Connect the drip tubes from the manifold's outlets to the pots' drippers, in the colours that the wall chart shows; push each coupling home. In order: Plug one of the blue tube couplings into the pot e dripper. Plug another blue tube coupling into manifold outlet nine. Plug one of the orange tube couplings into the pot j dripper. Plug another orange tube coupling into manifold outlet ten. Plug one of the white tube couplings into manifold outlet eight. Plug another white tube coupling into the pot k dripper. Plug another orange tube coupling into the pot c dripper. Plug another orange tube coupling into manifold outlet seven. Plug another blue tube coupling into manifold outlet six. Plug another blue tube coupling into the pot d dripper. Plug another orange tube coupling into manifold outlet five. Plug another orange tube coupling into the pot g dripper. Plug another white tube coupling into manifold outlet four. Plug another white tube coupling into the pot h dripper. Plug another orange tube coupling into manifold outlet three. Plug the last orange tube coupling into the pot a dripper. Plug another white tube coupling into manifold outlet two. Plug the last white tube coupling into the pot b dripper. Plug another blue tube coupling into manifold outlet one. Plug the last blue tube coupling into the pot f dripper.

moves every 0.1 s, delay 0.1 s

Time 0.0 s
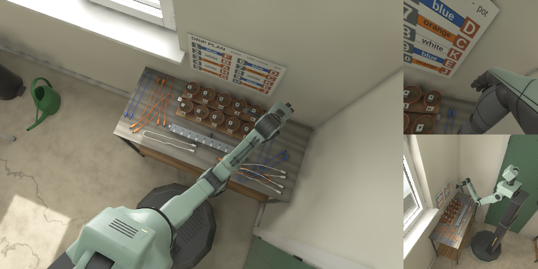C576 R575804346500600500571500570115t519487648i527625649m505626650r484626645e509802276

hold
B499500504
B498500513
B496500525
R498500501 B494500537
B493500547
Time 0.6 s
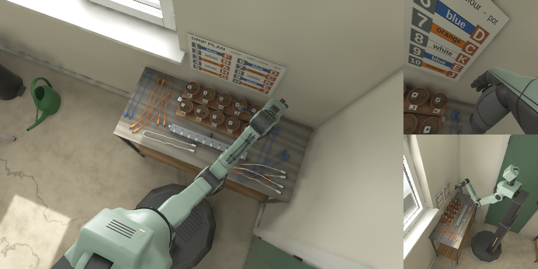C576 R568804352500600500567500574115t519487648i527625649m505626650r484626645e506802278

B492500554
B491499558
R499499500 B491499559
R499499500 B491499556
B492500550
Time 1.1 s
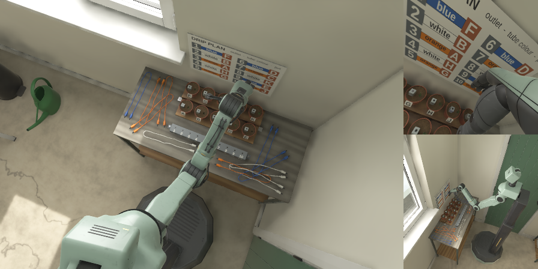C576 R530804372500600500548500588115t519487648i527625649m505626650r484626645e486802286

B493500543
B495500534
R502500500 B497500522
B498500509
R502501499
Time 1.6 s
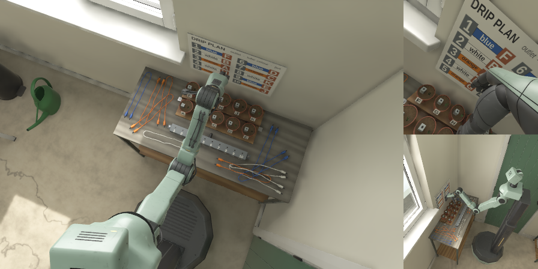C576 R511804378500600500538500592115t519487648i527625649m505626650r484626645e478802288

hold
hold
hold
hold
Rm500499500
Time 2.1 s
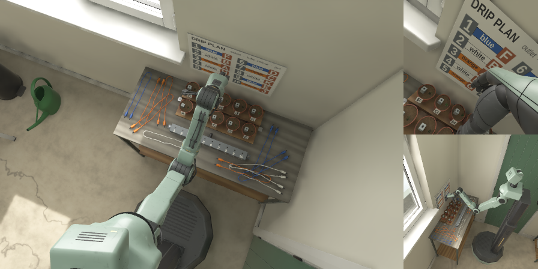C576 R512804378500600500538500592115t519487648i527625649m505626650r484626645e477802287

Ri498500500m500486501r500492501
Ri495500500m500449484r500462497
Ri493500499m502432456r502428468
Rm503447447r502436444
Rm502478461r504465441
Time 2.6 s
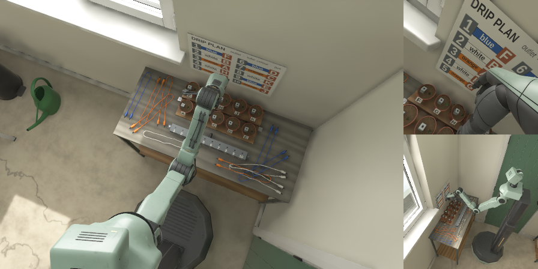C576 R512804378500600500538500592085t519487648i521625648m507557610r485556616e477802287

Rr502493465
Rm500498492
Rm500500495r500500496
hold
hold
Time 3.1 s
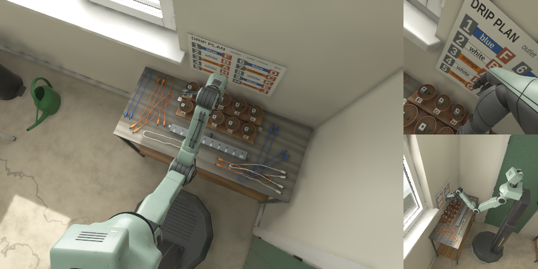C576 R512804378500600500538500592083t520487647i520625648m507553590r487549580e477802287

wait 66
R506505494500499500500t500503501i500490502
R512510486500497500500t500507501i500487502
R518515479499496501500t500510501i500485501
R522518474499495501500t500511500i500488500
R525522470499495501500t500510500i500490500
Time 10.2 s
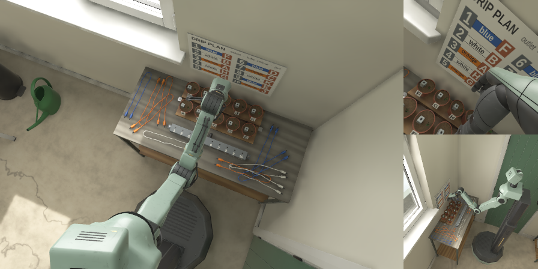C576 R517808372500600499535501594069t520494649i520612650m507553590r487549580e479804283

R527524467499494500500t500510500i500495500
R528524466499494500500t500502500i500499500
R528524466499494501500t500511501i500488500m500500498r500500499
R527524465499494501500t500501500i500499500m500500499r500499500
R526524465499494500500t500503500r500500501
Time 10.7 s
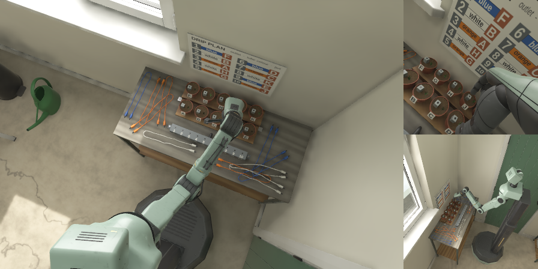C576 R531821354499600498524502597052t520506649i520601650m507553590r487549580e484810269

R526525465499494500500t500501500i500501500r500500501
R525524464500495500500t500516499i501484499m500500498r500501497
R524524464500495500500t499500500i500501500m500500501r500500499
R524524463500495500500t500502500i500503500
R524524463500495500500t500493500i499511500r500500502
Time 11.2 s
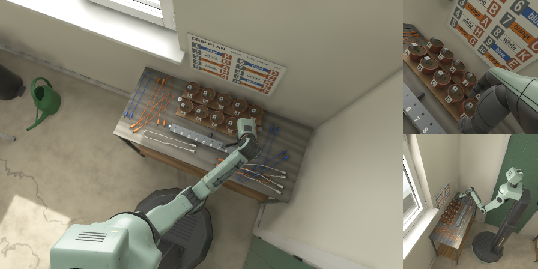C576 R545835334499600498513503599035t520517649i521591650m507553588r487549578e486813257

R523524463500495499500r500500501
R522524463501495499500
R521523464501495500500
R519521468500496500500
R516517473500497499500
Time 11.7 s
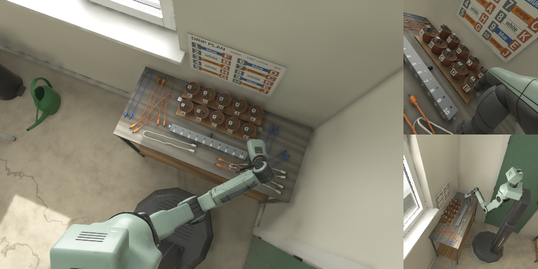C576 R558848314499600499503501600047t520511649i520602650m507552590r487549580e488814248

R512513479500498499500
R507509486500498499500
R504504493
R501501498
hold
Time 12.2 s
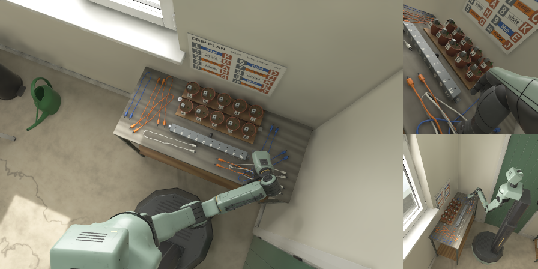C576 R564855304500600500498500600047t520510649i520602650m507552590r487549580e490814245

hold
hold
hold
R503496503501503501500
R507491507501507501500
R511488511501510501500
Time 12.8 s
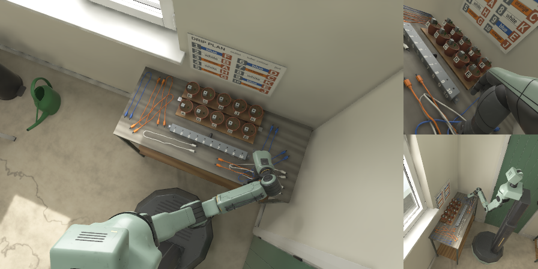C576 R565853305499600501502499600047t520510649i520602650m507552590r487549580e491814245

R514486514502513501500
R516484516502515500500
R516484517502516500500
R516486517503517501500
R516488517503517501500
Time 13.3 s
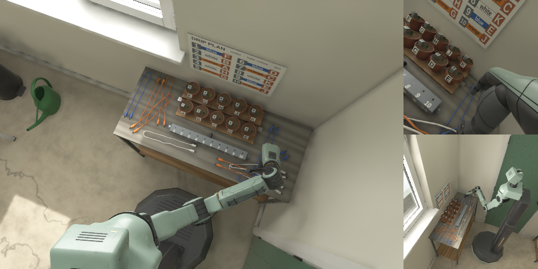C576 R574845314498600505532496595047t520510649i520602650m507552590r487549580e494812249

R516489517503516500500
R516491517504516500500
R516492516504517500500
R516493516504517500500
R516495516504516500500
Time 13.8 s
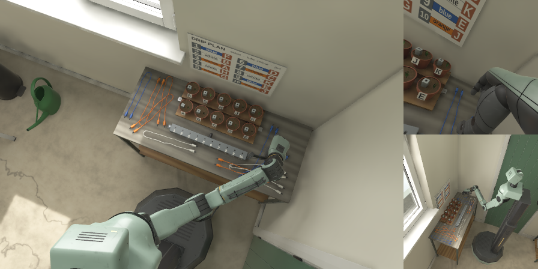C576 R582840323499599511558492581048t520510649i520602650m507553590r487549580e496811252

R516497516504516499500
R516498515505517499500
R515499515505517500500
R515501515505516500500
R516502515505516499500
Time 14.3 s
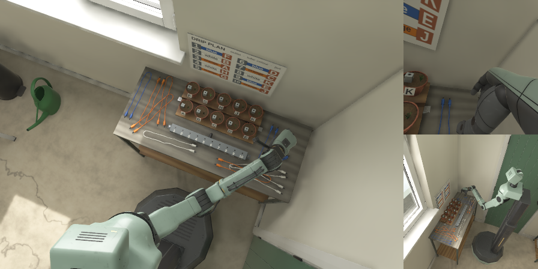C576 R591838332502598519580486558048t520510649i520602650m507553590r487549580e497809257

R516504514506516499500
R515505514506516500500
R515507513506516500500
R515510513506516499500
R515512512507516499500
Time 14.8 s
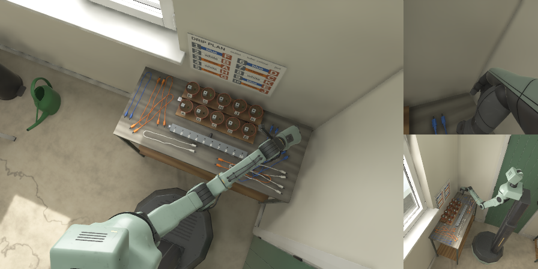C576 R600841340509595529594482530048t520510649i520602650m507553590r487549580e498806262

R514513511507515500500
R512514509506513500500
R510513508505511499500
R507511506504509499500
R504508503502506500500
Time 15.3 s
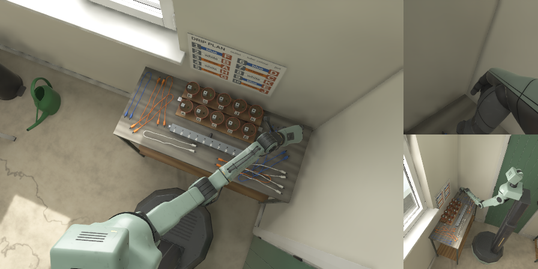C576 R608848346518591537598480502048t520510649i520602650m507553590r487549580e500803268

R502504501501503500500
hold
hold
hold
R500502500
R500509500e500509500
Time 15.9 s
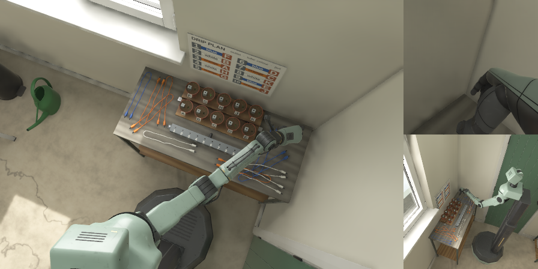C576 R609849347519591537598480499048t520510649i520602650m507553590r487549580e501802269

R500517500e499518500
R500523500e499522500
R500524500e500521500
R500523500e500521500
R500518500e499521500
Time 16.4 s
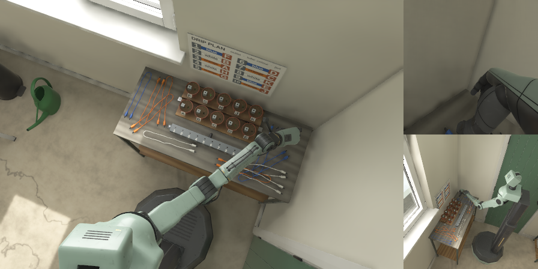C576 R609859347519591537598480499048t520510649i520602650m507553590r487549580e501811269

R500510500e499517500
Re499507500
hold
hold
hold
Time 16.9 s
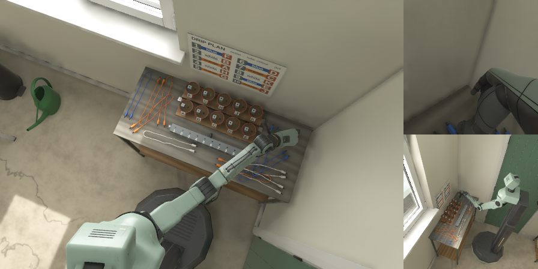C576 R609864347519591537598480499048t520510649i520602650m507553590r487549580e501817269

hold
R498504504
R497509509
R496513512
R495514513
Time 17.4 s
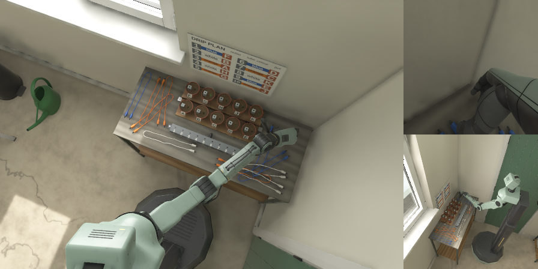C576 R608867349519591537598480499048t520510649i520602650m507553590r487549580e501816270

R496514508
R499511503
R500508500
R500505500
R502504499
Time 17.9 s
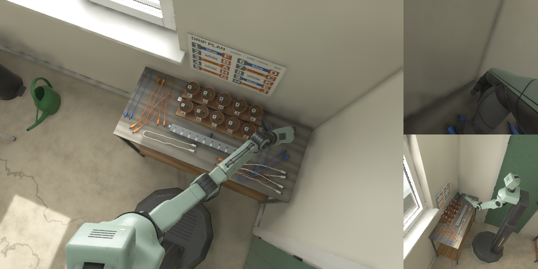C576 R607873352519591537598480499048t520510649i520602650m507553590r487549580e502815272

R504502498
R507502496
R511502494500501500500
R514502492t498501500
R515502492500500499500
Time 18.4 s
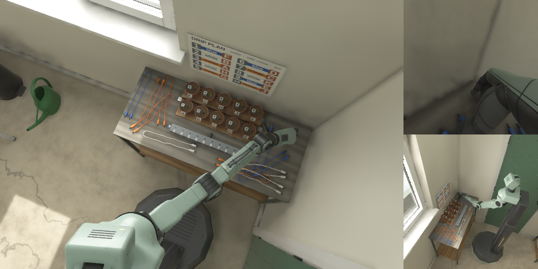C576 R611874350519591537598481498049t521509649i520602650m507553590r487549580e504813273

R513502494
R510500495t498502499i500498497
R504493497t498506493i500494491
R498486500500501500500t500509485i501492486
R494488499501505502500t502511481i502491484
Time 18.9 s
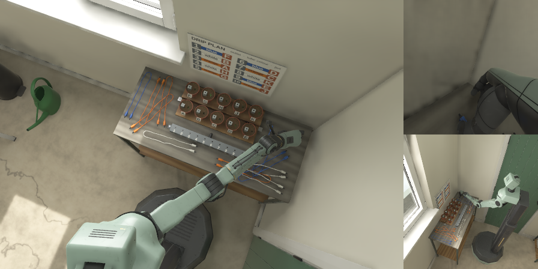C576 R616872348519591537598480498041t520514645i520596644m507553590r487549580e508810272

R493495496501509504500t502508486i502491489
R492500493501512506500t502508494i502491495
R491501492501514507500t500508498i501490499
R490500493501515507500t500509500i500495500
R489500493501515507500i501496500
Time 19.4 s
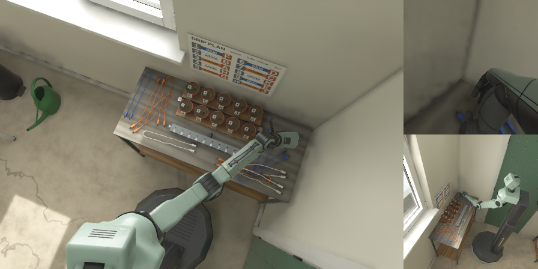C576 R611870344518592536597490478019t522528629i523582630m507552590r487549580e504813273

R490500493501513506500t500501500i500498500
R491501494501511505500t501500500
R493500496500508503500t500501500
R496500498500506502500t500500499i500497499m500500499
R498500499t500504498i501494498m500500497r500500497
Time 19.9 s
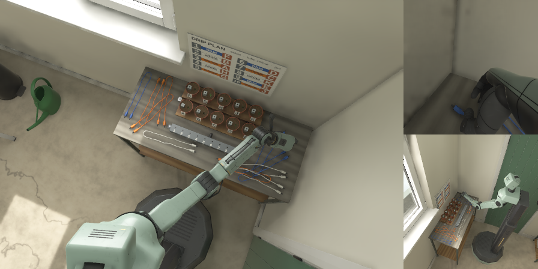C576 R606870341517592534591499458014t522533629i523579631m508552590r487549580e502813275

Rt500500499i500499500m501500500r500499500
Rt500501501i500502501m500500501r500500501
Rm500500502
R500499500
R499494501500502500500
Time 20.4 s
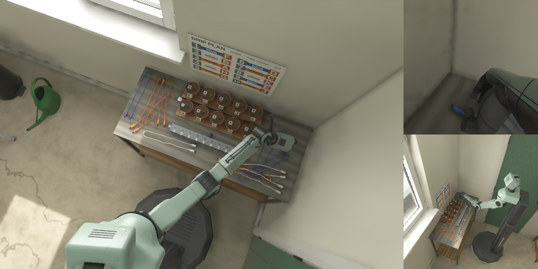C576 R606870341517593534590500456012t522534629i524579631m508552589r487548580e502813275

R498488501500505500500
R497482502500507501500
R496479503500508501500
R496478503499509500500
R496479502499509500500
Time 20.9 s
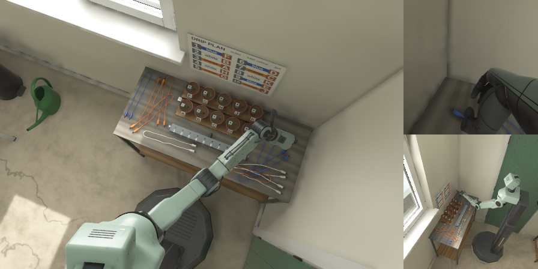C576 R604860342521593531583500444012t522534629i524579631m508552590r487548580e502811279

R497483502500506500500
R497490501500504500500
R499495500
hold
hold
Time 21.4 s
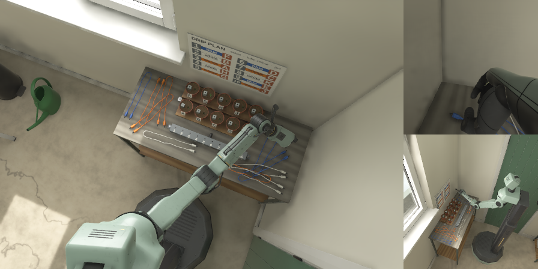C576 R603855342523593530579500439012t522534629i524579631m508552590r487548580e502809281

R500499500
R500500500
R500505500e500504501
R500513500e500512501
R500520500e500518500
R500524500e500520500
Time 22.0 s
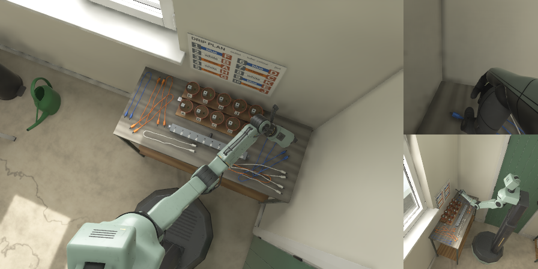C576 R603858342523593530579500439012t522534629i524579631m508552590r487548580e502811281

R500522500e500519500
R500519500e500519500
R500515500e500519501
R500509500e500515501
hold
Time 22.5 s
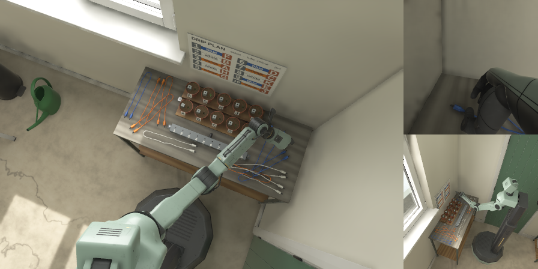C576 R604870342523593530579500439012t522534629i524579631m508552590r487548580e502824281

R500499500
hold
hold
R502506503
R505512506
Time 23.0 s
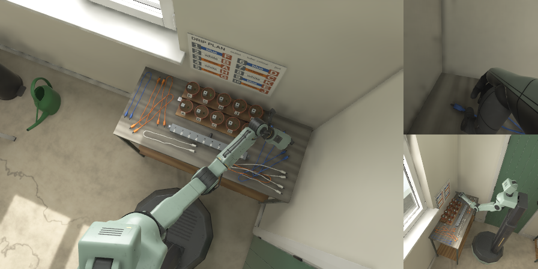C576 R604870342523593530579500439012t522534629i524579631m508552590r487548580e502824281

R507517508
R507519509500499500500
R505518507
R503516504
R502511503
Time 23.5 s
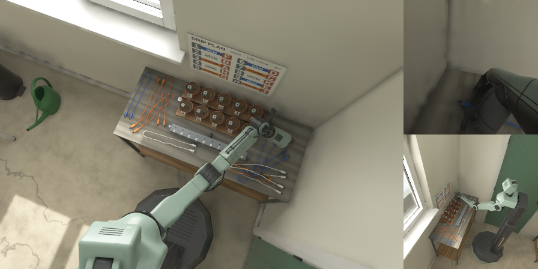C576 R607879346523593530580500439012t522534629i524579631m508552590r487548580e506818284

R501508502
Rt500499500
hold
hold
Rt500503501i500497500
Rt500504501i500495500
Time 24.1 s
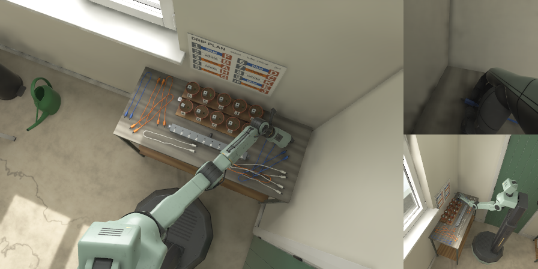C576 R608881347523593530580500439012t522535628i524578630m508552590r487548580e507816286

hold
Ri501495500
Ri501495500
Rt500502500
Rt499502500i500495500
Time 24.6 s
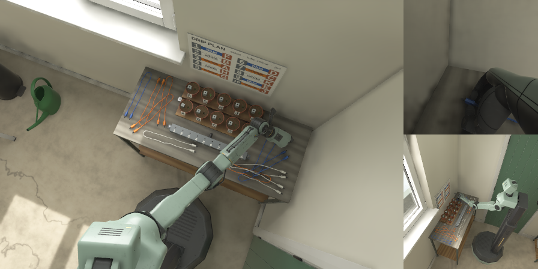C576 R607881347523593530580500440005t523538628i524572630m508552590r487548580e507816286

Rt499503500i500495500
Rt500500501i499500500
Rt500502499i500498498m500500499r500500499
Rt500505498i501495497m500500496r500500496
Rt501508497i502492496
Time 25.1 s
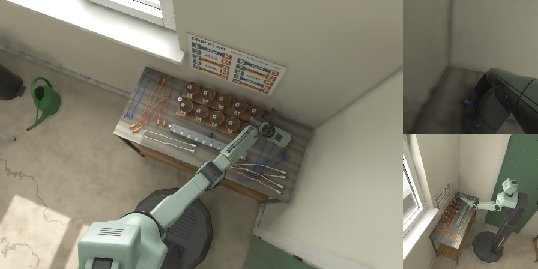C576 R608881347523593530580500439002t523540628i524569630m508552589r487548580e507816286

R500501499m500500496r500500496
R500497499t500509497i501492496m500500496r500500497
R499492498m500500496r500500497
R496486495t500506498i500494498m500500496r500500497
R494483492t501503499i501497499m500500496r500501497
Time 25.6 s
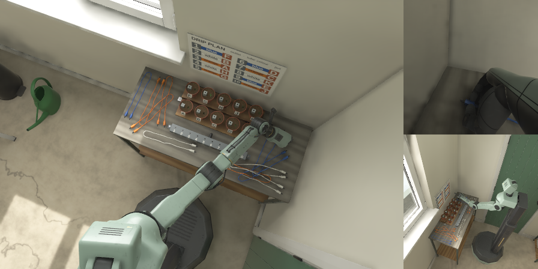C576 R607880347523593530580500439000t522541628i525567630m508553583r487549574e507817285

R493482491t501504499i501496499m500500496r500501497
R494483492t501505498i501495497m500500497r500501497
R495487493t501506498i501494497m500501497r500501497
R496492495t501507497i501493496
Rt501506498i501494497m500501498r500501498
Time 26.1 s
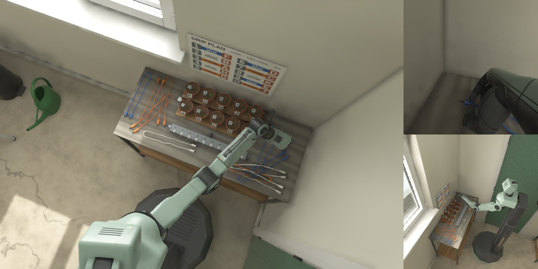C576 R604871343523593530580500439000t522541628i525567630m508553577r487550569e503824281

Rt501503499i501496498r500502499
hold
hold
hold
hold
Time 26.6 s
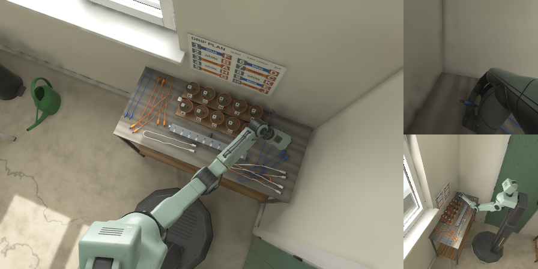C576 R604870342523593530580500439001t523541628i525567631m508554575r487552567e502824280

hold
hold
hold
hold
hold
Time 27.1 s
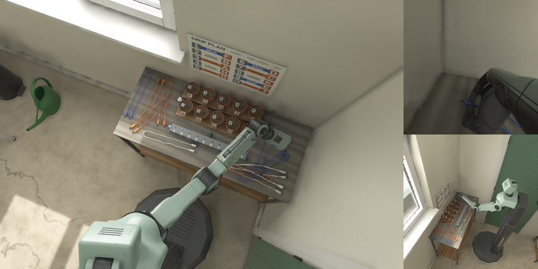C576 R604870342523593530580500439001t523541628i525567631m508554575r487552567e502824280

R500498500
R498492501497498500500
R496484502494496499500
R494477504492495498500
R492472505489493497500
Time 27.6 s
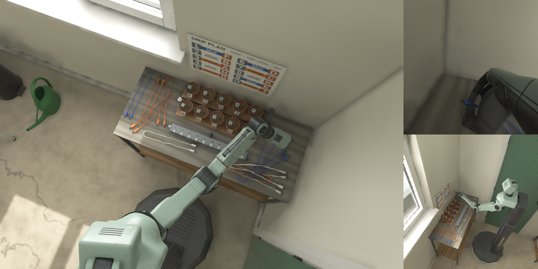C576 R603867342523594526581497442001t523541628i525567631m508554575r487552567e502824281

R490469505487491497500t501504498i500496498
R489469505486491497500t501505498i500495498
R489471505486491497500t501506497i501494497
R488474505486491497500t501507497
R488477505486491497500t501508496i501493496
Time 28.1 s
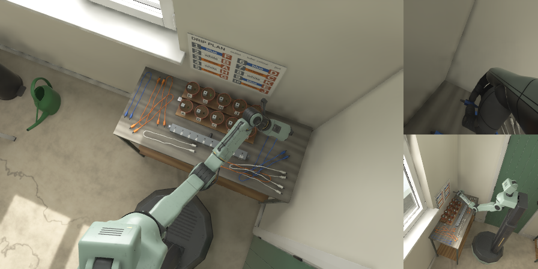C576 R598850344526596507589480459001t523541628i525567631m508554575r487552567e499822286

R488479505486490497500t501509496i501492495
R487481504485490497500t501507497i501493496
R486483504485491497500t501504499i501496498
R487485504486491497500t501503499i501497499
R487487504486491498500
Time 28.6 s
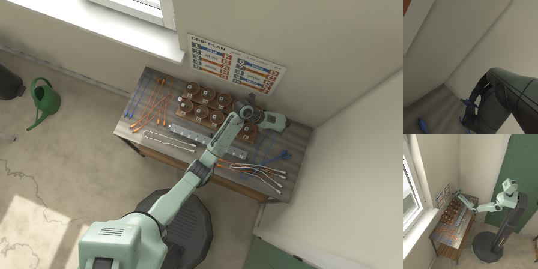C576 R591839346532594486592466483000t523541628i525567630m508554575r487552567e495823289

R486489504485491498500
R485490504485491497500
R485492503486491497500
R485493503486491497500
R485495502485491498500t500504498i500496498
